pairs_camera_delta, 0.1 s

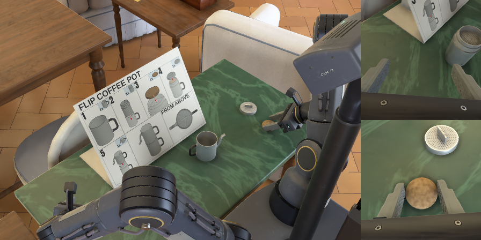R 321 10 1539, -62 22 75, 51 -61 60, 48. L -241 227 1155, 12 -12 99, 99 12 -11, 94. Camera 1121, 1 -70 -71

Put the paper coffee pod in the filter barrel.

R: position x=-1 y=-4 z=-3 grip=-3 | L: position x=+0 y=+0 z=+0
